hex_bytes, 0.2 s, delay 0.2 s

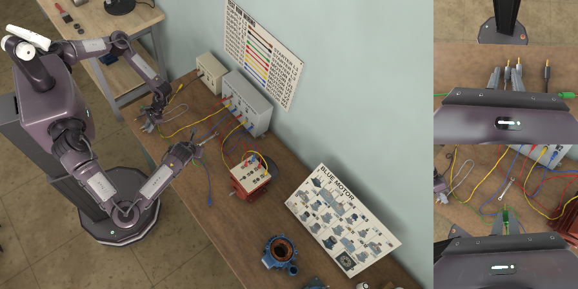R -101 1315 717, 15 83 54, 96 0 -28, 11. L -373 1504 938, -43 86 -28, -54 0 84, 23. Base. Camera 1520, 0 87 49, 100 0 0

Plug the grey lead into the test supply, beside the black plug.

800800800800800800FEE800800800800800800FEE800800800
